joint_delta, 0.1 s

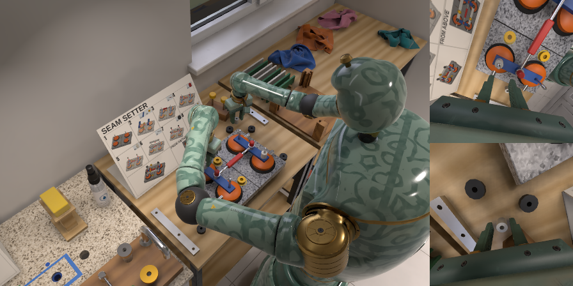R joints 40 28 -21 67 73 -116 -106, 529 -368 23, 1 1 -100, 50 87 1, 35. L joints 79 8 -80 79 111 -115 16, 484 -7 166, 0 0 -100, -100 4 0, 32. Torso joints 366. Base. Camera 114 613 1123, 30 -57 -77, -87 -49 2

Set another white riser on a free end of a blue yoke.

R500498498493495510493482 L469584499600488506462503 B500500500
